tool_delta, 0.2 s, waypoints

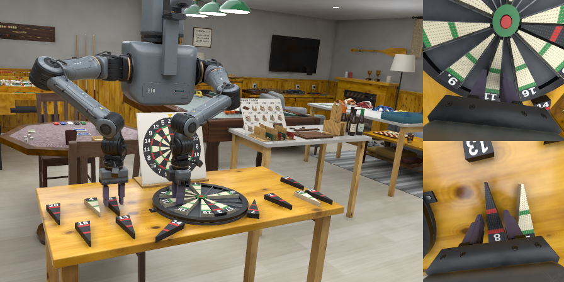R -317 558 1308, 3 100 -6, -88 0 -47, 44. L -88 551 1356, -1 100 0, 48 0 -88, 31. Base. Camera 586, 2 23 97, 100 -7 0

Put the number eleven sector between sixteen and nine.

R500500500500500500484 L500500501500501500515 B500500500
